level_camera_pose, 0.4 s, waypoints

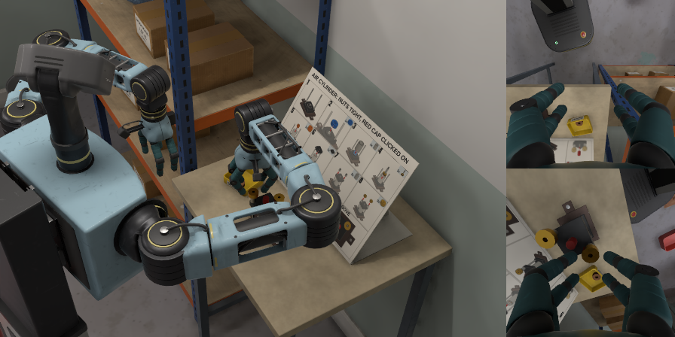R 6 1118 1112, -1 100 8, -99 0 -12, 35, tips 19 -26 131, 19 26 131, -19 25 131, -19 -25 131. L -221 1096 1177, 0 100 0, -49 0 87, 72, tips 19 44 131, 19 -44 131, -19 -44 131, -19 44 131. Base. Camera 1255, 0 69 72, 100 -1 0
R502780528499600508401500488035t500500500i500500500m500500500r500500500 L445774544500600500451500587072t500500500i500500500m500500500r500500500 B500500500

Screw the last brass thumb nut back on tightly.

R498781525492600503463500407035r500501500 Lr500501500
